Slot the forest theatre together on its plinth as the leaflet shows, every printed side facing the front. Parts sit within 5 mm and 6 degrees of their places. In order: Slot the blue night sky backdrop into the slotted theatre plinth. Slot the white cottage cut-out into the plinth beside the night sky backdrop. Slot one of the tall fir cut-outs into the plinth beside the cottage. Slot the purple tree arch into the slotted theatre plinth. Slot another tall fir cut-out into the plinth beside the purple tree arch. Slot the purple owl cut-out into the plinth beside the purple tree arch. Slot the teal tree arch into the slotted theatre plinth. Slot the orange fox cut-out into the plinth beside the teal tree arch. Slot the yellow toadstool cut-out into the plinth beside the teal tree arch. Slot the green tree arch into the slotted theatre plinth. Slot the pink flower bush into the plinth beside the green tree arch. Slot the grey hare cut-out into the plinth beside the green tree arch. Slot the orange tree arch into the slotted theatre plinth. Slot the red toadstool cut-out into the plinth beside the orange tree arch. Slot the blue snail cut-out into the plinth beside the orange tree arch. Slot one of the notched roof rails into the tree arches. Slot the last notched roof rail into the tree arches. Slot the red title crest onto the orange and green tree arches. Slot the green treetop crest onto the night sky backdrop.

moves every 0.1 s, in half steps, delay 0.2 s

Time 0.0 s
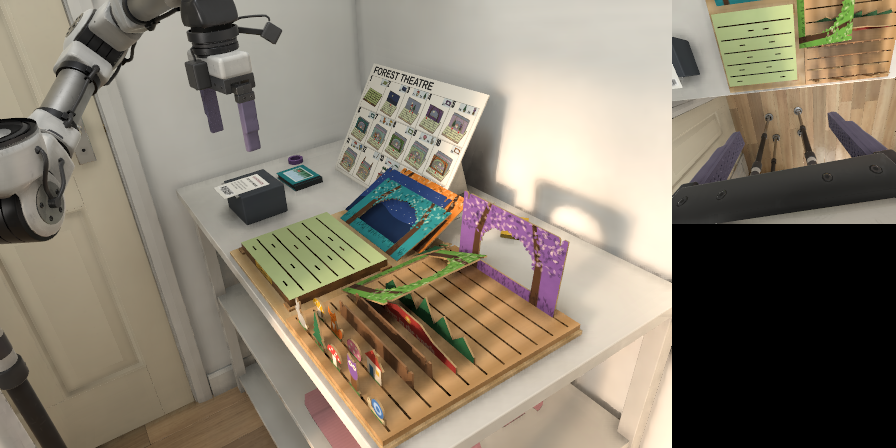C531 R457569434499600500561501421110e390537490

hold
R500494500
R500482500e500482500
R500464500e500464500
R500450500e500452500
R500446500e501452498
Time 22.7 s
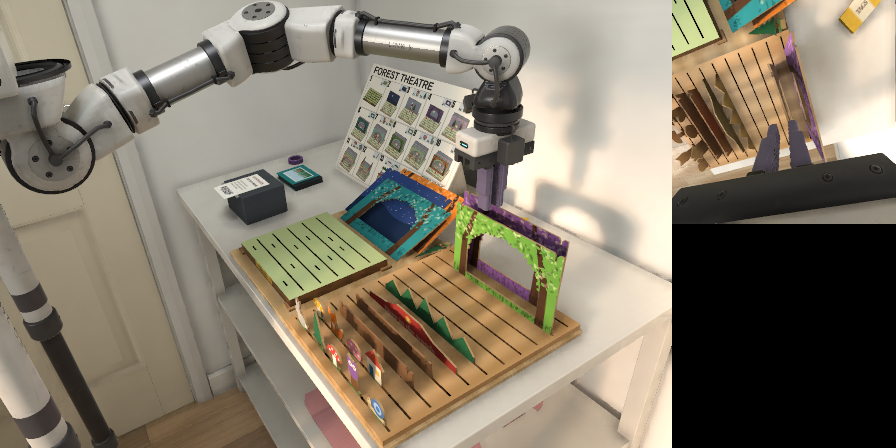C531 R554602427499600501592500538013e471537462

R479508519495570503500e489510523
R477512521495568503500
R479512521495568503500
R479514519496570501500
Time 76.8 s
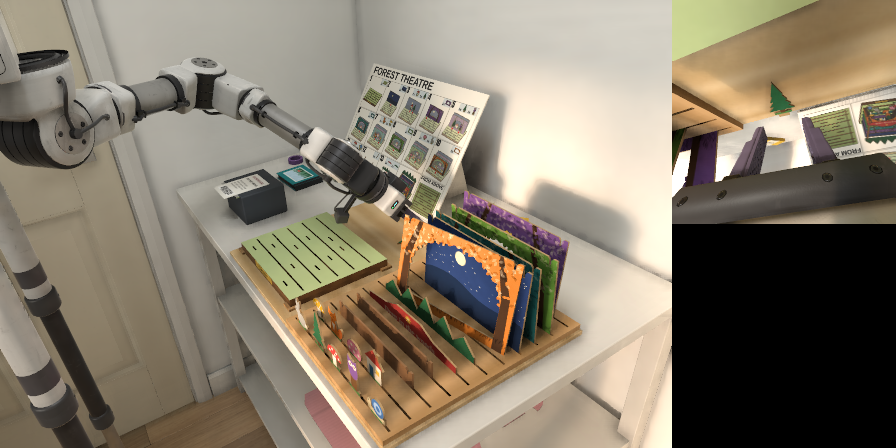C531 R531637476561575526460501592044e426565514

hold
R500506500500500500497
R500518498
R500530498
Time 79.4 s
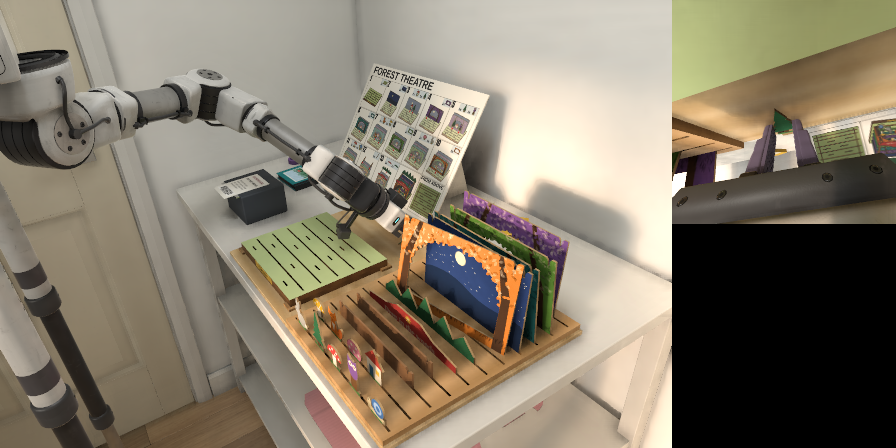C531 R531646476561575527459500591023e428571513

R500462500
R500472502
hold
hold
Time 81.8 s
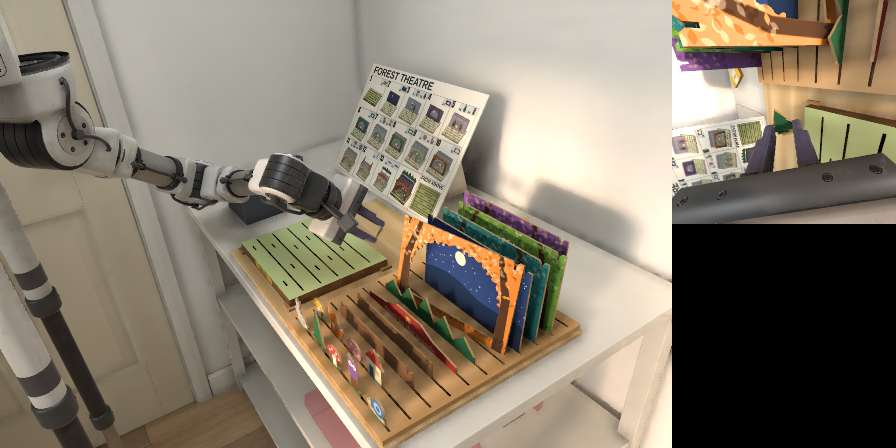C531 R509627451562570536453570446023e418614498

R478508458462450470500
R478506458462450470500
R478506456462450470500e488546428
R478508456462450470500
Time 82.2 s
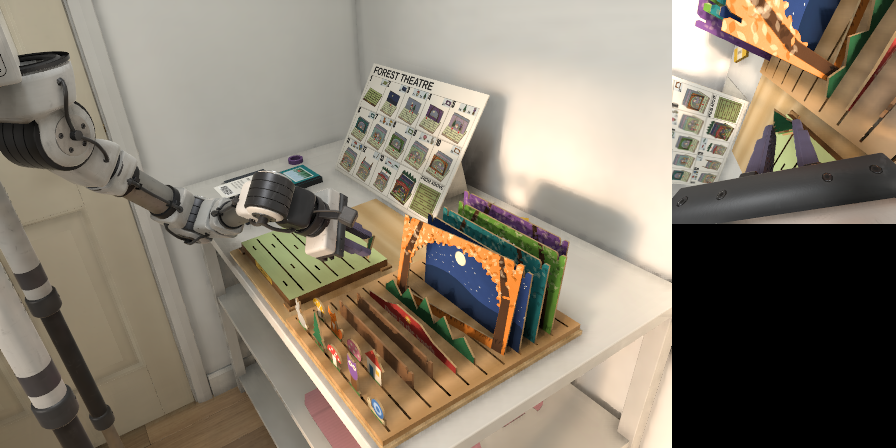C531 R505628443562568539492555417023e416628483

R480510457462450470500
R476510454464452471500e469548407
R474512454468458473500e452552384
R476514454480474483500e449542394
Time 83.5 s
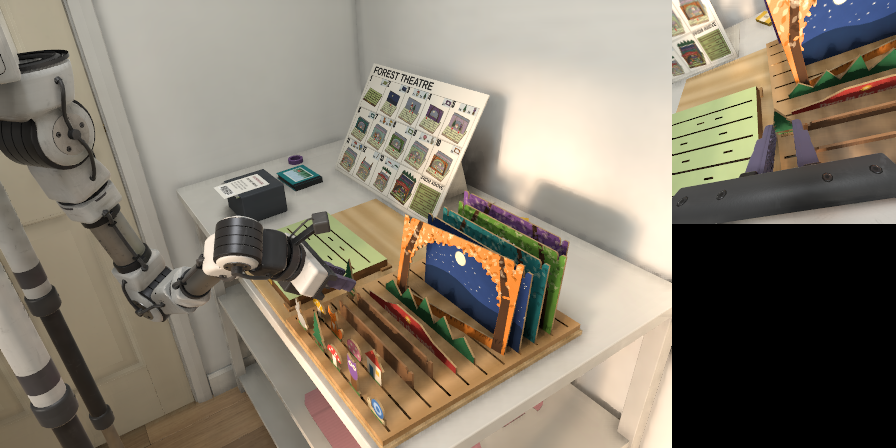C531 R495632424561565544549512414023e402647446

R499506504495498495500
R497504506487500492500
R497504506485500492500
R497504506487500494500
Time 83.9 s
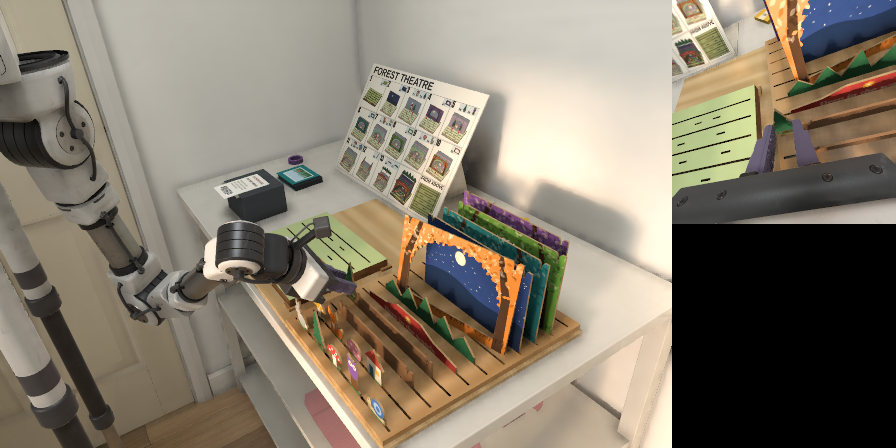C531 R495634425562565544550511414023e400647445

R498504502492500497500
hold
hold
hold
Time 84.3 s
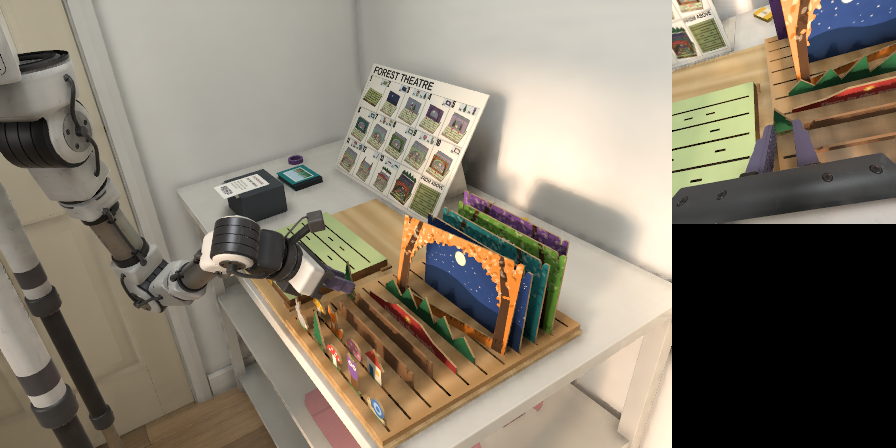C531 R495635426565566538550501413023e399646453

R500504500
R500510500500500500511
hold
hold
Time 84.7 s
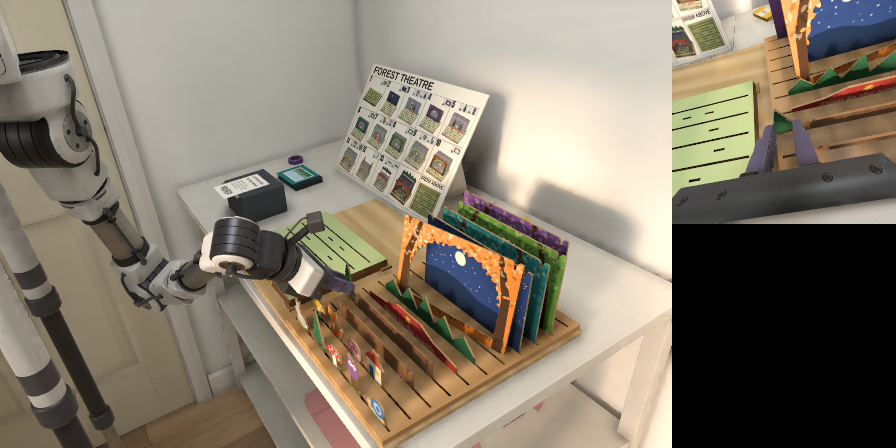C531 R494636426565566538550501413023e399646453

hold
hold
hold
R498498498
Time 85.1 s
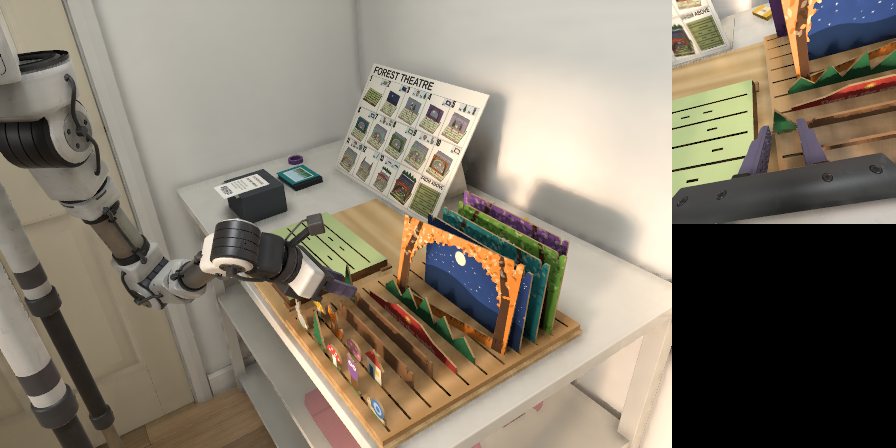C531 R494636426565566538550501413034e399646454

R491482495500500498500
R485464490503500496500
R491444493503500494500
R499434496503500492500e499512423
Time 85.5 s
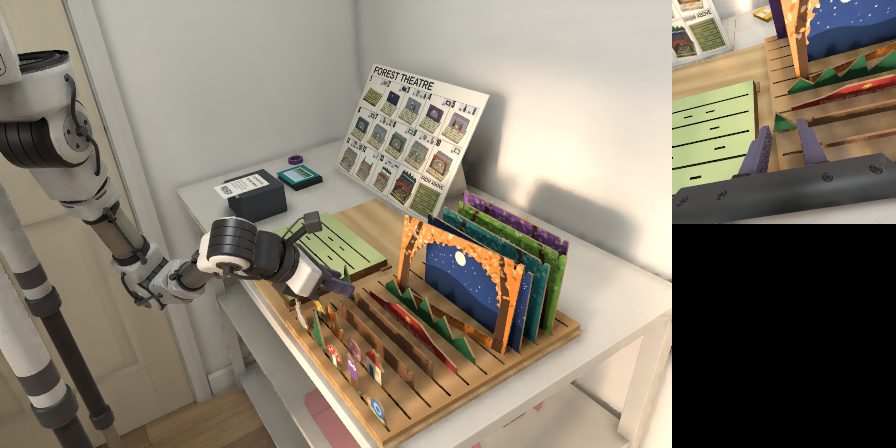C531 R493634425565565538550501413034e399646454

R502440500505500493500e483514396
R500450500505500493500e465510366
R500458502505500495500e456498346
R500472502e469492390
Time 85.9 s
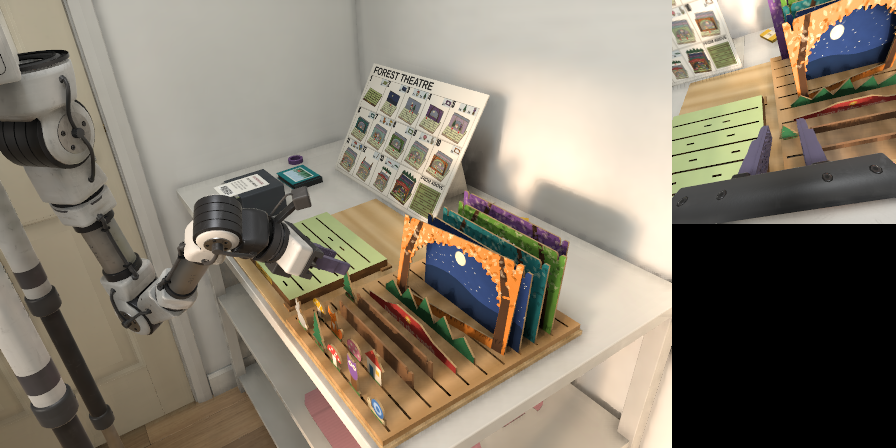C531 R493622424568561540550501413034e398648439

Re488494458
hold
hold
hold
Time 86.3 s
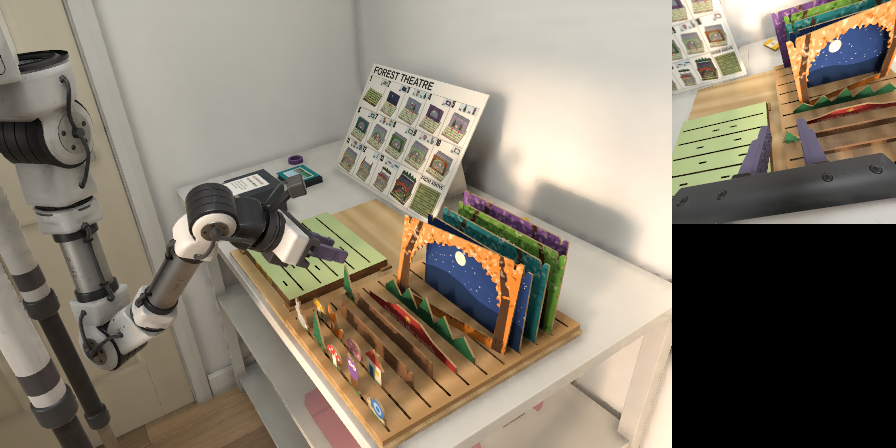C531 R492617424569560540550501413034e392647417

B498496500
B496489500
B493482500
B490475500
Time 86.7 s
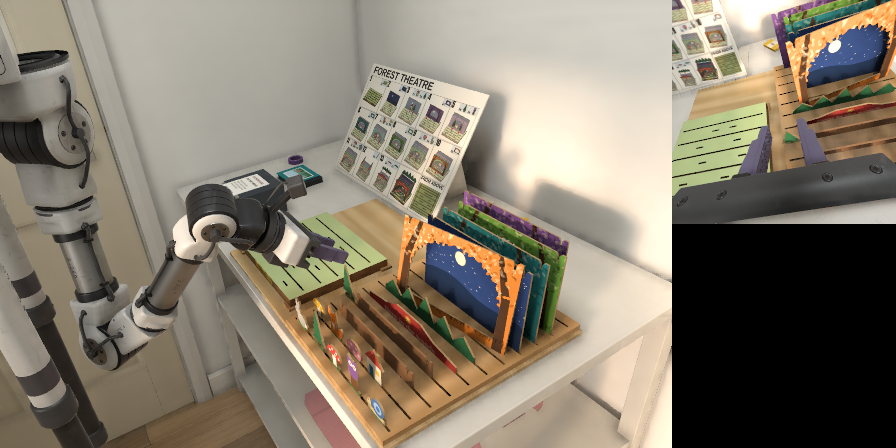C531 R493617424569559541550501413034e392648417

B487469500
B485464500
B484461500
B483460500
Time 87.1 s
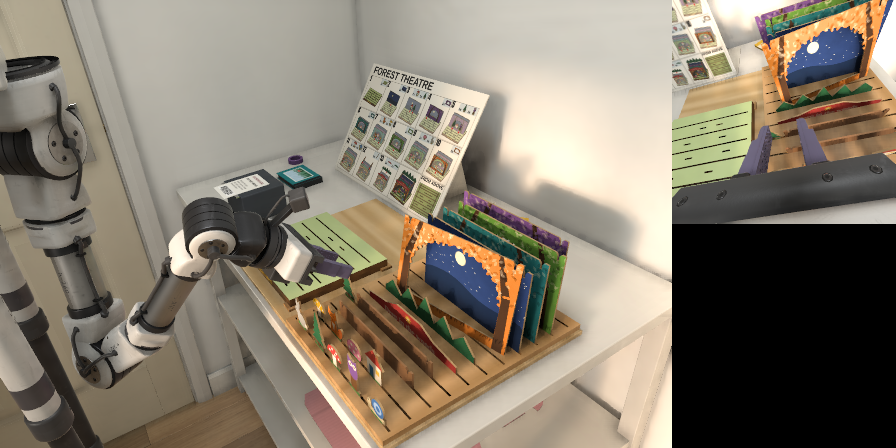C531 R494617412569559541550501413034e393648407

B483459500
B484460500
B485463500
B486467500
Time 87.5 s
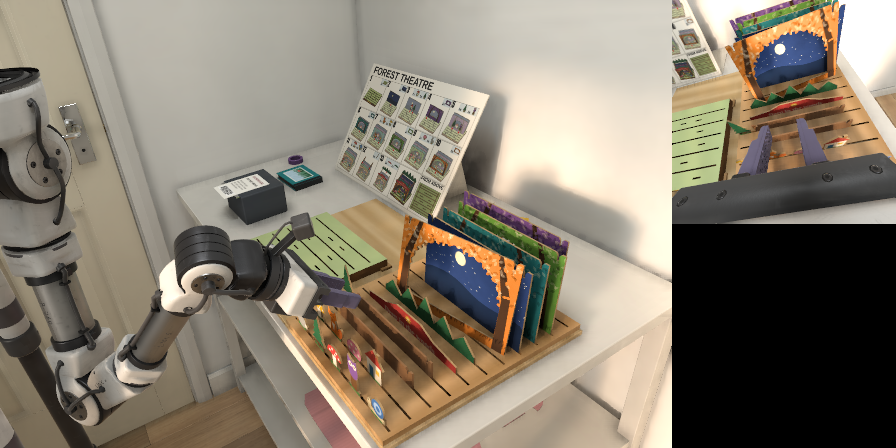C531 R497617394569559541550501413034e396648389

B488471501
B491477501
B494484500
R502500502 B497492499
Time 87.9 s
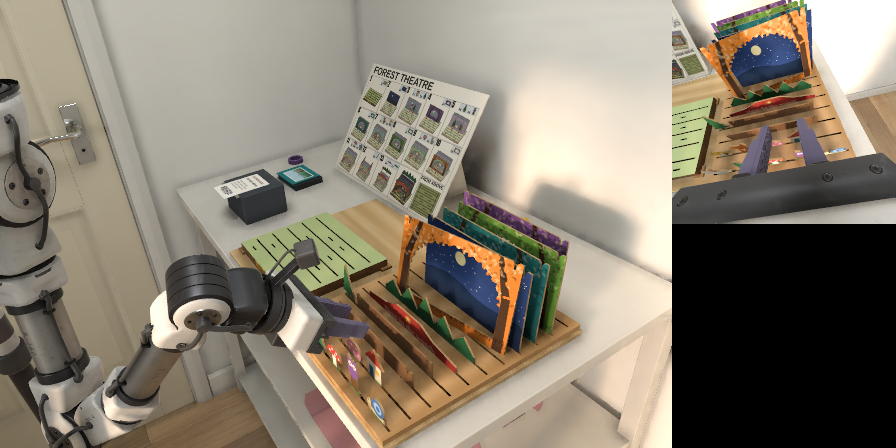C531 R499617379569559541550501413034e398648373

hold
hold
hold
hold
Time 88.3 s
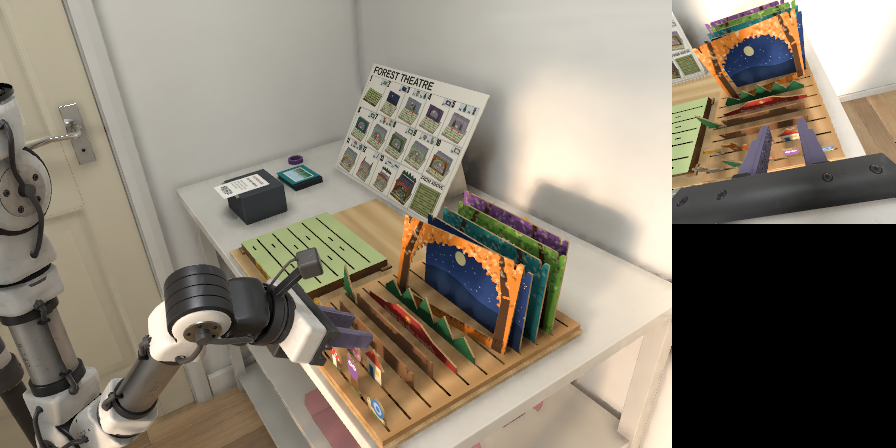C531 R500617376569559541550501413034e399647368

hold
hold
R502500500
R504500503
R506502503498502498500e508504529
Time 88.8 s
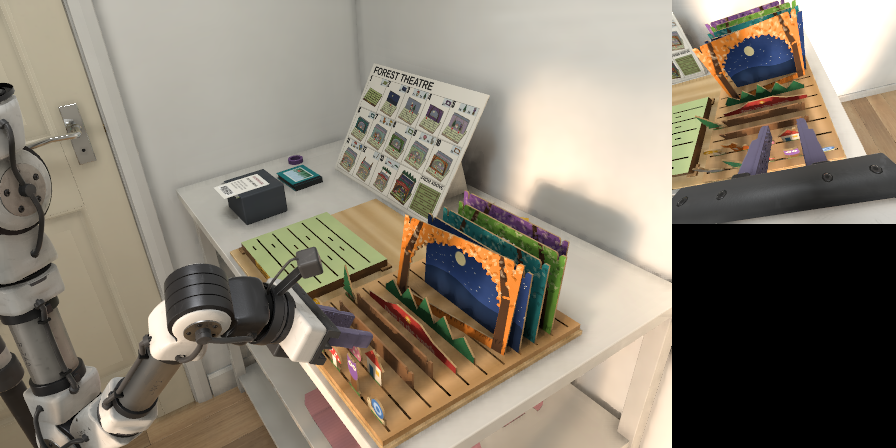C531 R500617376569559541550501413034e399647368

R510502503499502496500e511506548
R511502506499504496500e513506552
R513502506499504496500e513504550
R515500508499504496500e518504559
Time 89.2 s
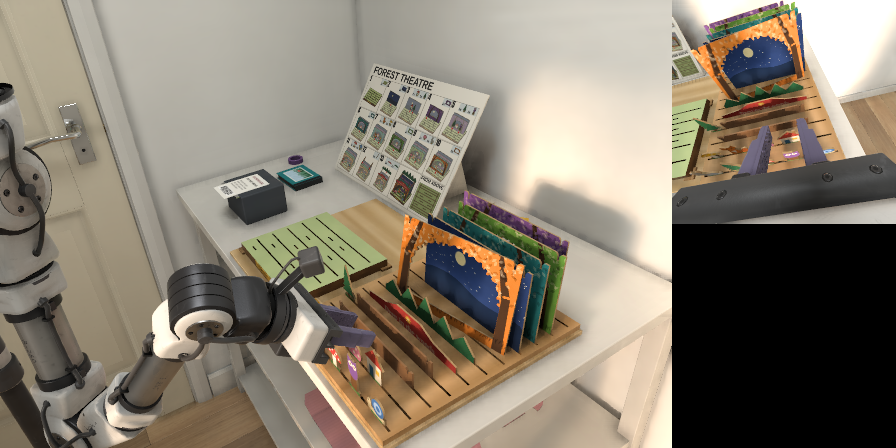C531 R501617377571558540549500413034e400648373

R517500511497504495500e520500568
R519500509497506493500e523498576
R518502515499506496500e522492582
R518500513499506496500e528486587
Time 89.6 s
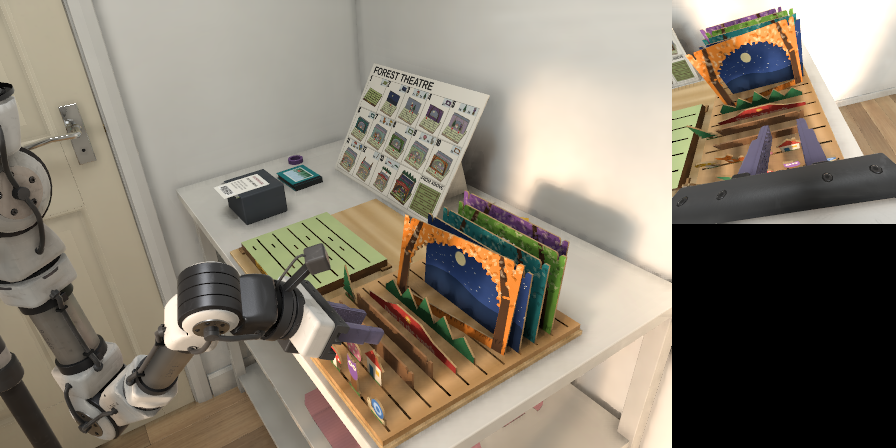C531 R504617378574557537546497411034e404648385

R518496515496506497500e531480591
R518496517496506497500e533474594
R517494519496506499500e535466596
R517494521498504500500e537458596
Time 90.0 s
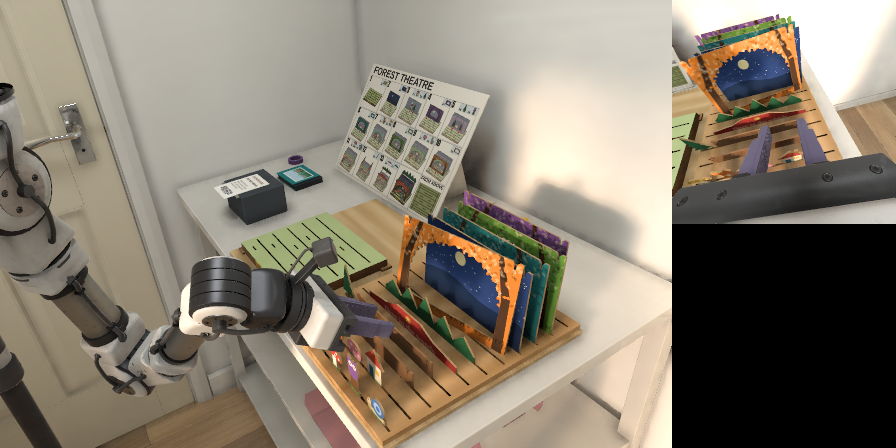C531 R508618381577555533543495410034e409646403

R515490520498504500500e537450596
R515488522500504502500e537442592
R513486524e538434588
R511484524499502504500e538428584
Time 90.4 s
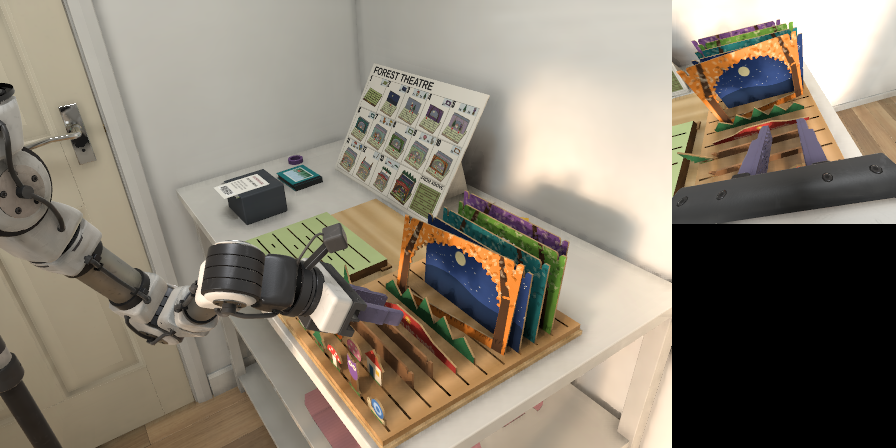C531 R511616385578555530540493408034e417637423

R508482525499500504500e537424578
R508478525499498504500e536418570
R506476525501498504500e533416563
R505474523501496504500e530414557
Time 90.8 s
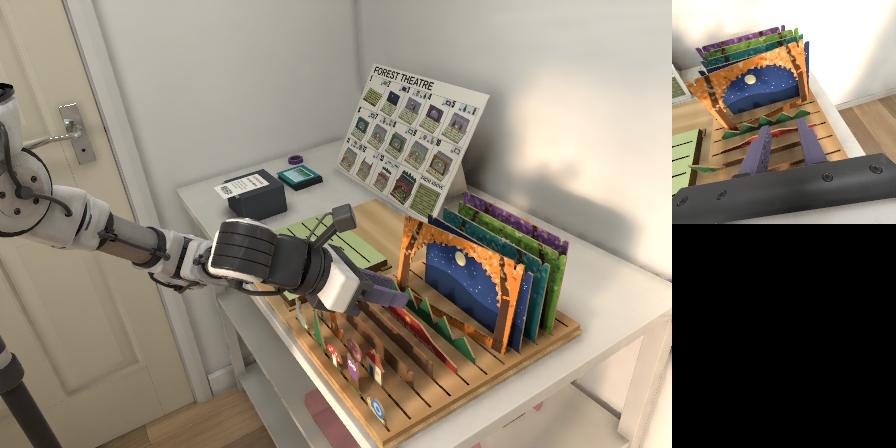C531 R514613390577557529539494408034e425623440

R503474523501496504500e527416548
R501474522503496505500e524416544
R499474520503494505500e525418536
R497474518501494504500e520424527
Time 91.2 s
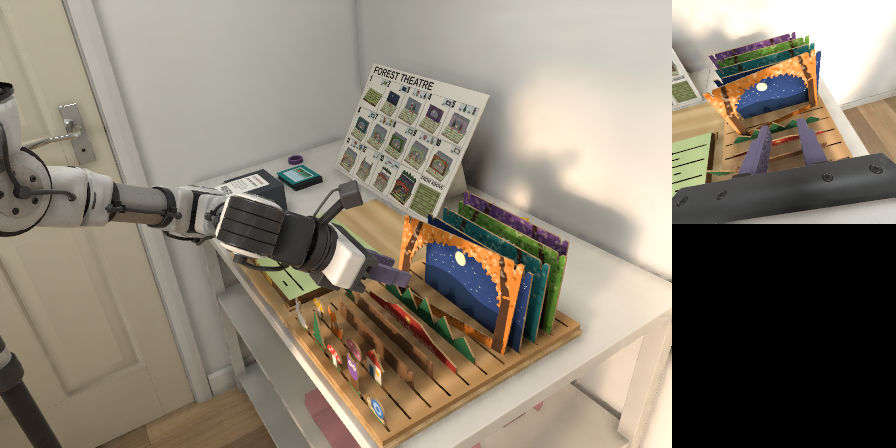C531 R515608395575559531541496409034e431605452

R498476516502494502500e515430524
R498478514504494503500e516436518
R498478512504494503500e514444514
R499480510502494502500e510452512
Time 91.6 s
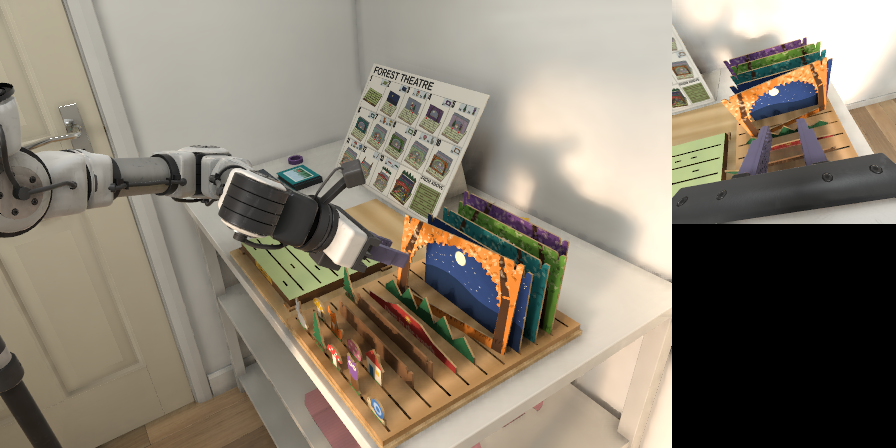C531 R515603399572560536545499411034e435589459

R497484510e505462505
R497490506502498500500e503472505
R497494504502498500500e504480503
R500496502e504492499
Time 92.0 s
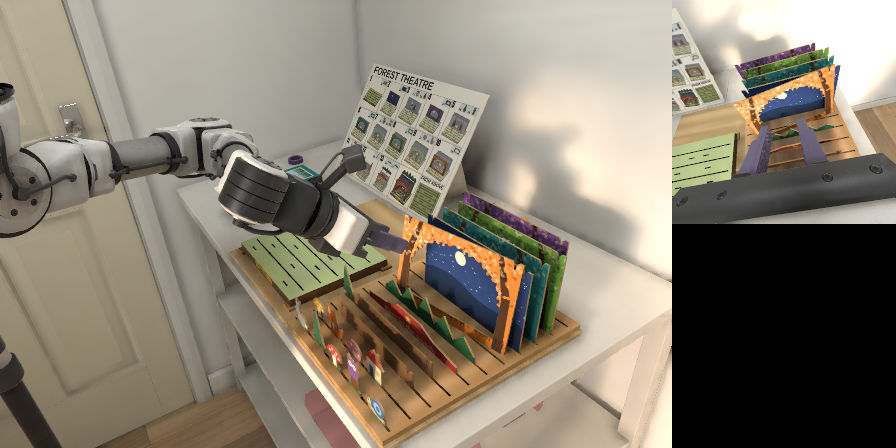C531 R514599401570560539548501413034e438579461

Re502496498
R500500500
hold
hold
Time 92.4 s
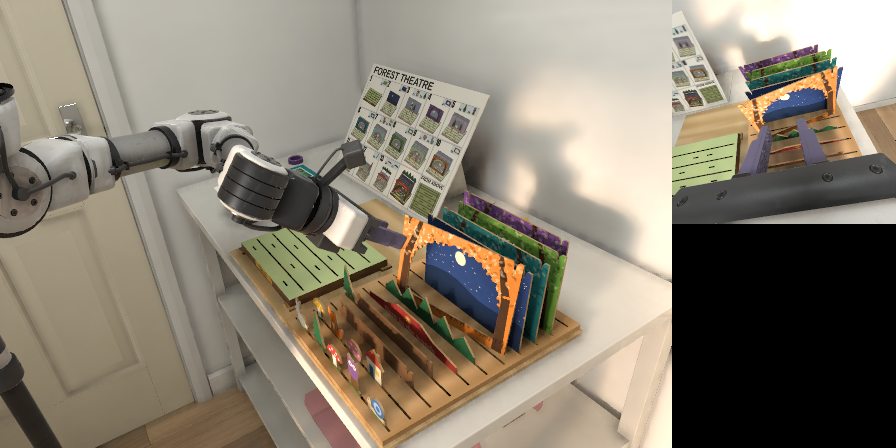C531 R514598402569560540549502413034e438576461

R509502507503504507497
R518504515506510515500
R520506517507516521500
R518506515508520525500
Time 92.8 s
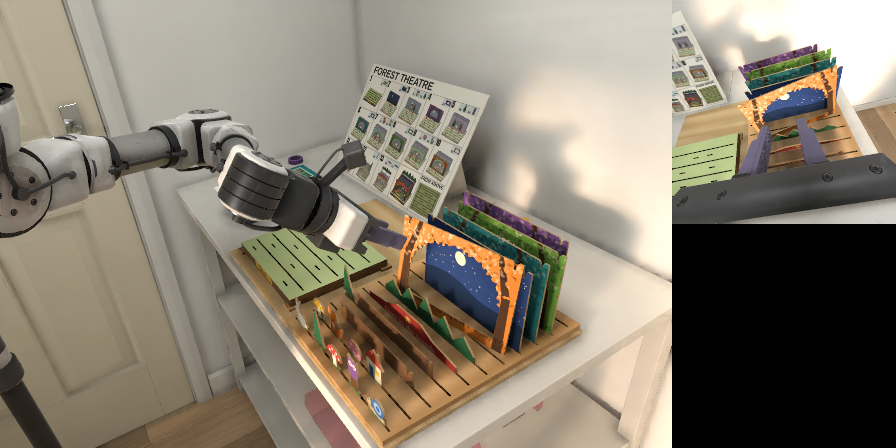C531 R515598402569560540548503412034e438576461

R516506514510522528497
R514506512510522528500e499468506
R514506512508524527497e497470506
R516506512508524527500e502472502
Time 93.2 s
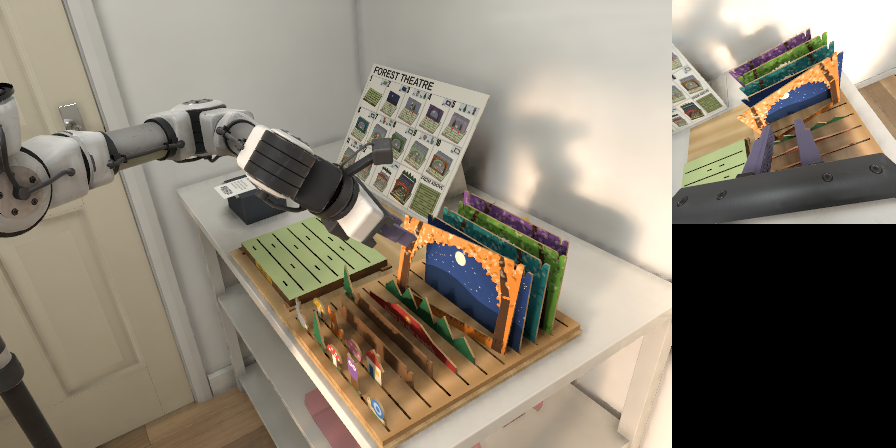C531 R519600405562569536535517408028e437571463

R516506514506524527500e502478500
R516506512506526527500e504478499
R516504514506528527500e504478499
R514504512504528525500e504480499
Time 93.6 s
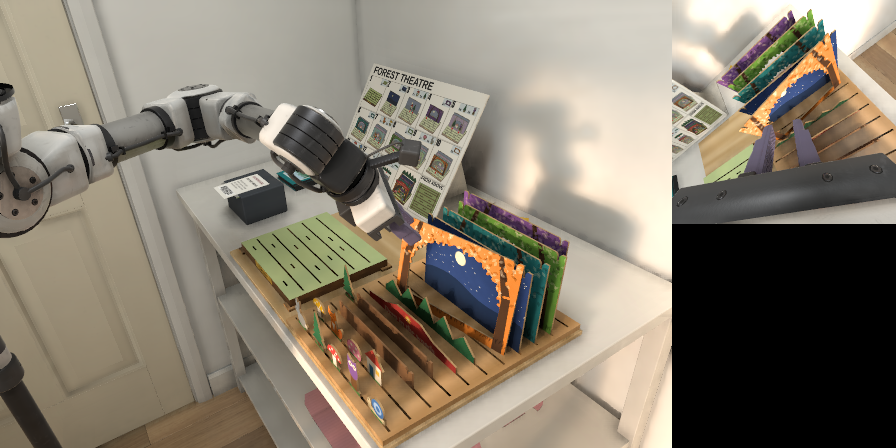C531 R522601408553579531514528405025e437565463

R514506512502528525500
R514506512502528525500
R516506512503528523500
R514506512503530523500
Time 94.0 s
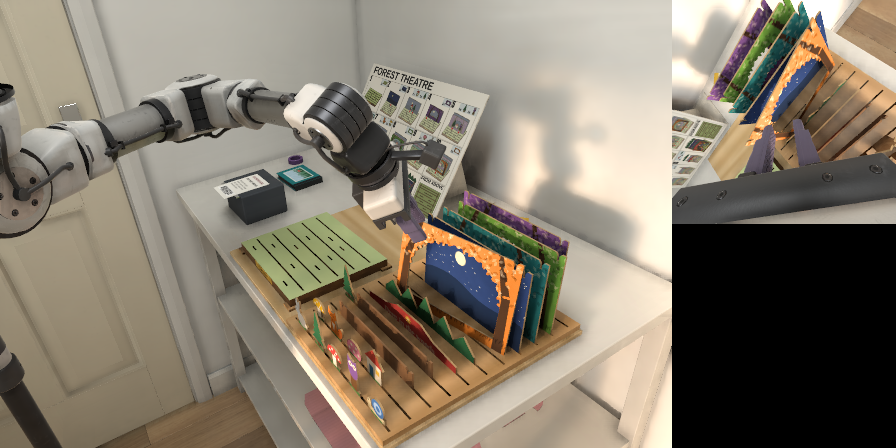C531 R525602411543587524489532406025e438561463

R514504514501530522500
R514504512499530522500
R516504512499530522500e515488492
R514504512499530522500
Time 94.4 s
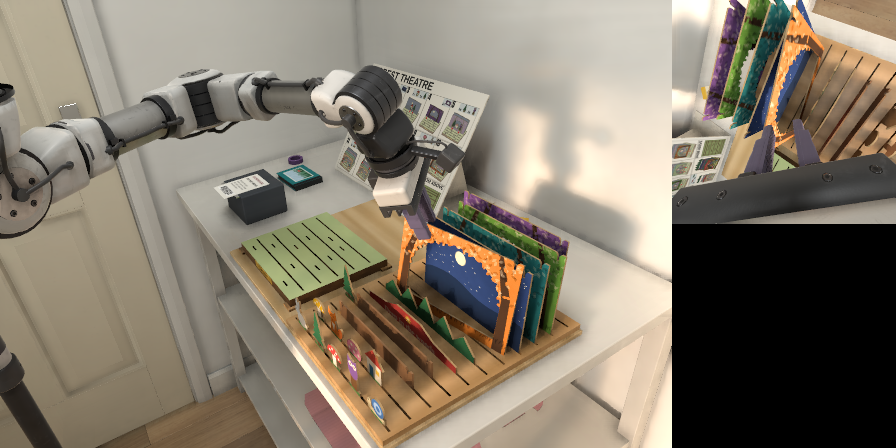C531 R528603413532593518464530411025e440559462

R514504512497532520500
R514506512497532520500
R516504512495532520500
R516504512495532518500
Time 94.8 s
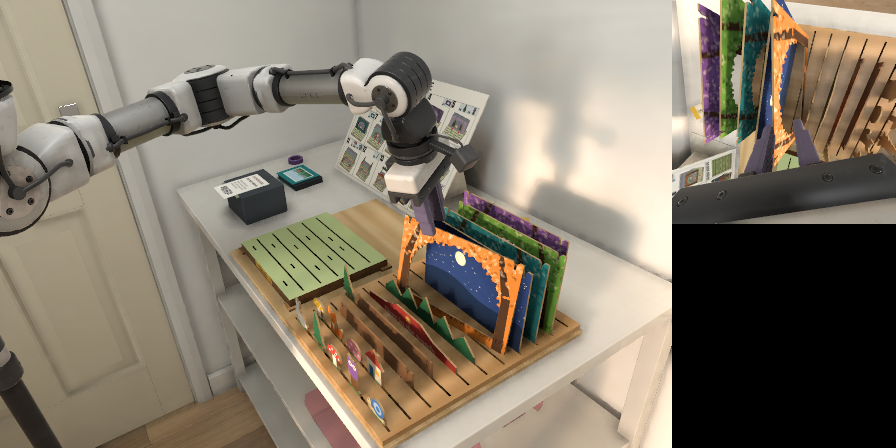C531 R531604416521597511441521422025e444558460

R514504512493532517500
R514502512493530517500
R518502515494526515500
R522504515495522509500
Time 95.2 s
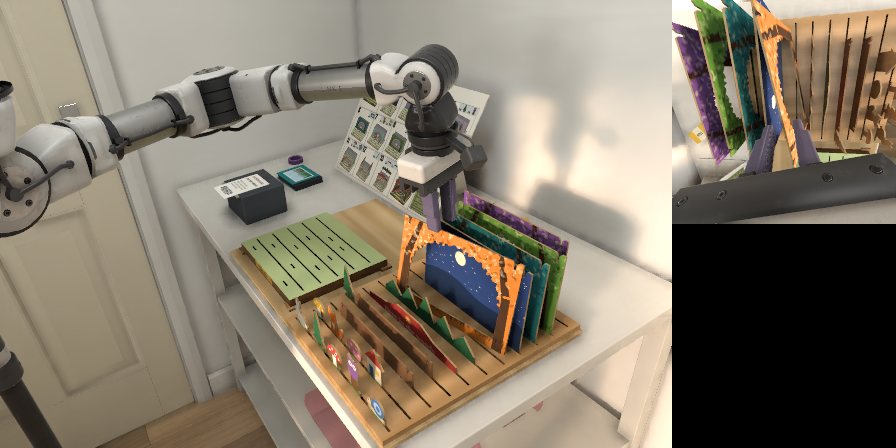C531 R535605419509600504423509437025e448558457

R514504512497512506500
hold
R500500502500500500500
hold
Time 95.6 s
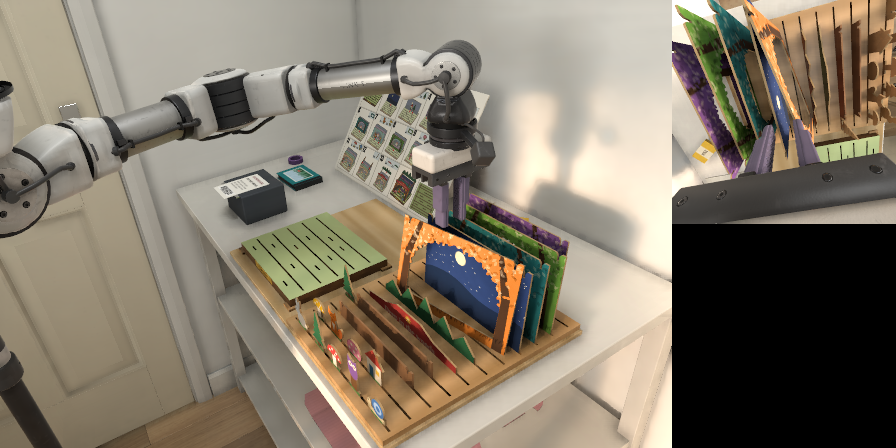C531 R538606421500600499413500450025e453558453

R498500500500498500497
R494498499497494506500
R488498500492488511500
R484498502488482516500e504498499
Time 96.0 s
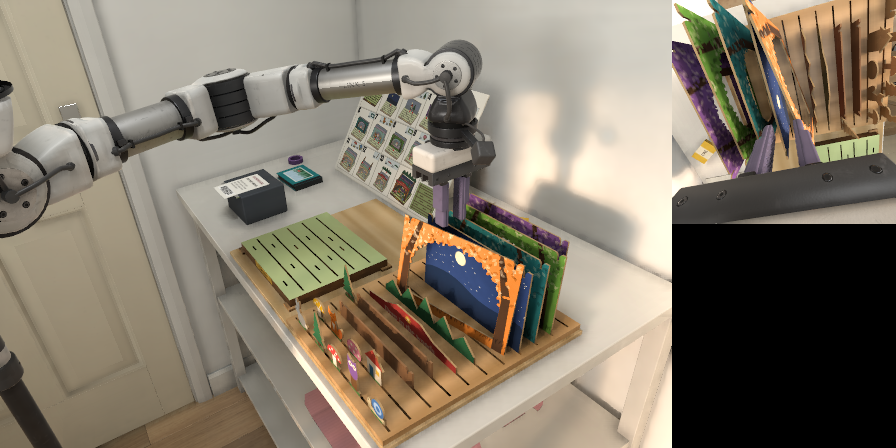C531 R538606422500600499414500450025e453558453

R480498501485480518497e504498499
R482496499488482516500
R486496500492486513497
R494498501495492507500
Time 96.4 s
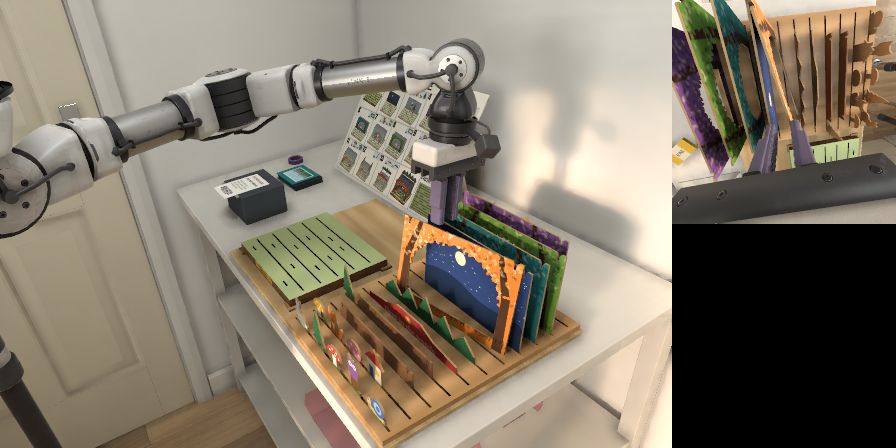C531 R535605422491599491421487441019e453558452

R498500500
hold
hold
hold
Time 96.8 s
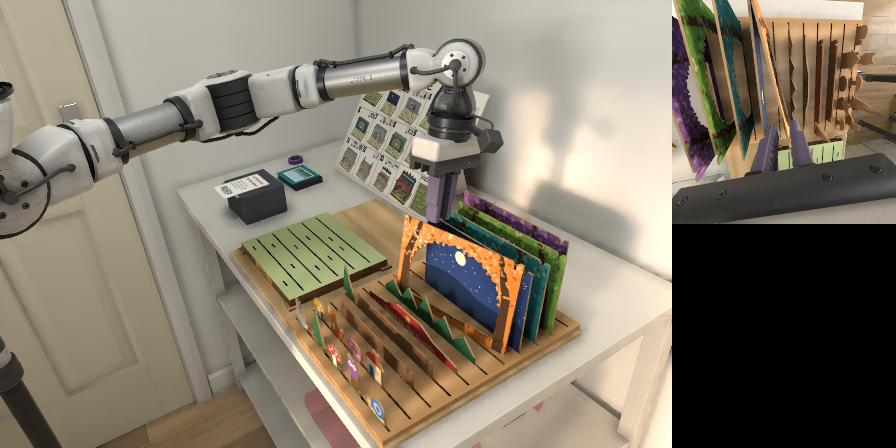C531 R533605422485598486426480436016e454559452

R500500500500500500497
R500506500
R498518498
R497528495
R495530495
R495528495
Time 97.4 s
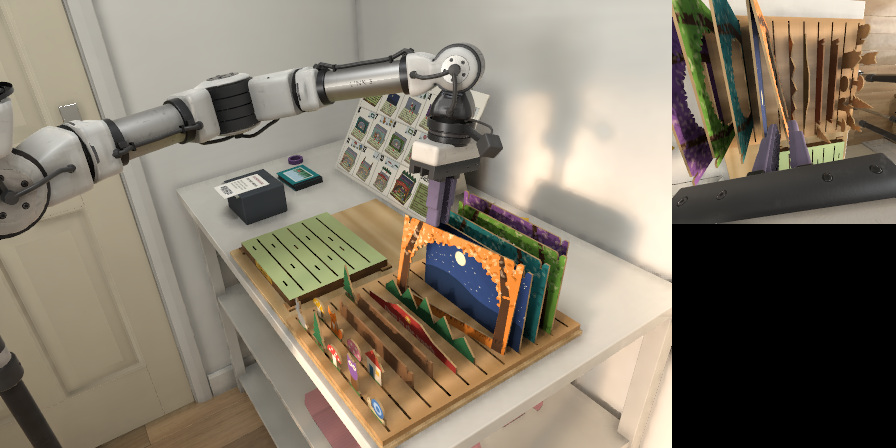C531 R533607422485598486426480436013e454560452

R494526497
R496520497
R498510500
R500502500
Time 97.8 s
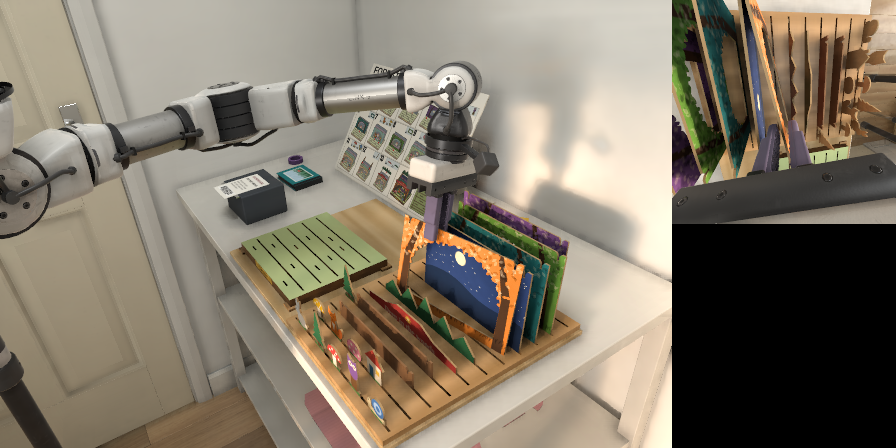C531 R532612421485598486426480436013e453563453

hold
R500500500500500500487
hold
hold
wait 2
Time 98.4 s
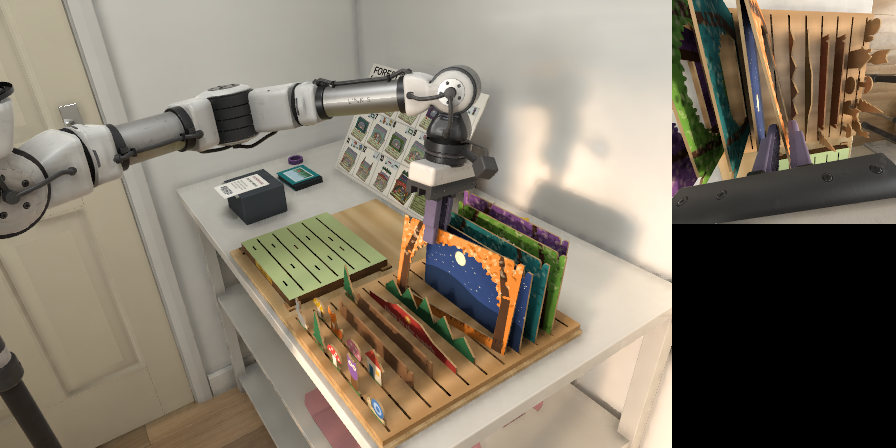C531 R532614421485598486426480436013e453564453

hold
R500494500
R498486498
R496484497503502496500
